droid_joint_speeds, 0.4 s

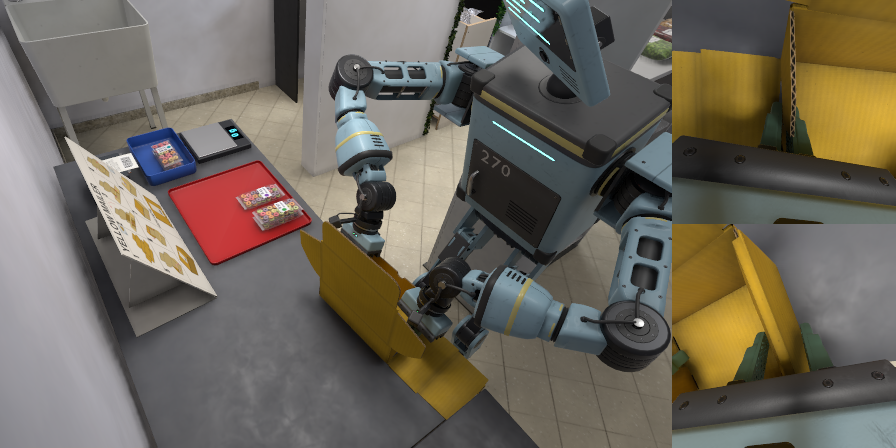R joints 115 27 -120 104 66 -50 94, 515 -89 904, 36 16 -92, -5 -98 -19, 40. L joints 93 32 -97 102 55 -73 76, 516 126 878, 35 0 -94, -1 -100 0, 7. Torso joints 475. Base. Camera 972 369 1734, -45 -53 -72, -81 58 9

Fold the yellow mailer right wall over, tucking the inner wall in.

[0.04, -0.25, -0.08, -0.13, 0.10, -0.28, -0.02, 0.78, 0.01, 0.00, 0.01, 0.01, 0.00, -0.01, 0.00, 1.00, -0.003, 0.000, -0.001, -0.002]
